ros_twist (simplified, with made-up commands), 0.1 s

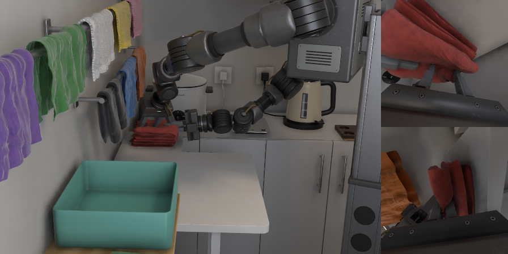R 638 -69 54, 91 40 -14, -13 -5 -99, 7. L 696 -29 66, 51 -27 -82, 62 77 13, 45. Base. Camera -232 1596 645, 40 -87 -30, -91 -42 1

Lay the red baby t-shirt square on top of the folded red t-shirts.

right_twist: {linear: {x: 0.000, y: 0.000, z: 0.009}, angular: {x: 0.00, y: 0.00, z: 0.00}}
right_gripper: {position: 0.007}
left_twist: {linear: {x: 0.000, y: 0.000, z: 0.000}, angular: {x: 0.00, y: 0.00, z: 0.00}}
left_gripper: {position: 0.045}
cmd_vel: {linear: {x: 0.000, y: 0.000}, angular: {z: 0.00}}
